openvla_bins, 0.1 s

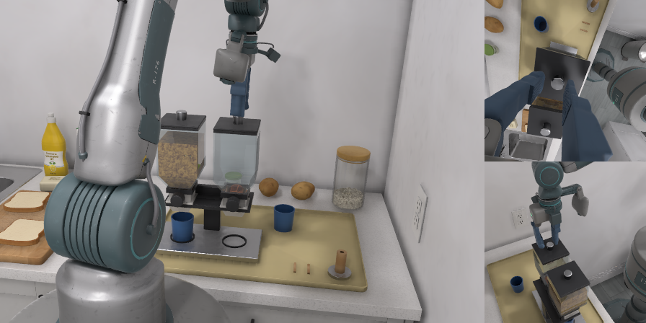R -10 -118 1149, -7 94 35, -15 33 -93, 36. Camera 670, 3 -93 -35

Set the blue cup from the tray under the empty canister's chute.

135 122 128 124 144 149 103
